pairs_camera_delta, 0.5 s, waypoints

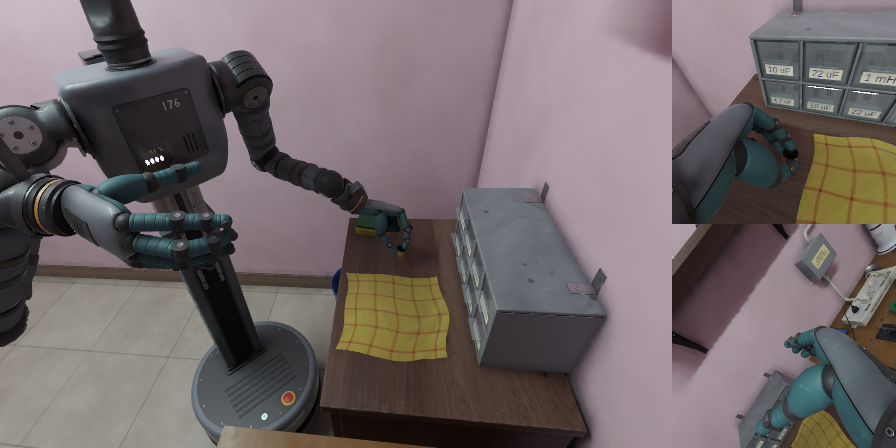R -140 -31 380, 87 -27 41, 49 59 -65, 96, tips 15 -12 123, 21 106 124, 4 106 125, -13 107 122, -28 104 102. L 151 52 843, 35 93 15, -88 38 -28, 11, tips 16 -31 124, 23 -56 125, 6 -60 125, -10 -42 58, -22 -41 53. Camera 642, -8 -79 -61

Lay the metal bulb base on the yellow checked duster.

R: position x=+0 y=+0 z=+0 rotation rx=+0.0 ry=+0.0 rz=-0.1 | L: position x=-71 y=+63 z=-66 rotation rx=+0.3 ry=+2.2 rz=+1.8 grip=-11 thumb thumb_x=+0 thumb_y=-5 thumb_z=-1 index index_x=+0 index_y=+1 index_z=-1 middle middle_x=+0 middle_y=+4 middle_z=-1 ring ring_x=+1 ring_y=+1 ring_z=+0 little little_x=+0 little_y=+0 little_z=+0
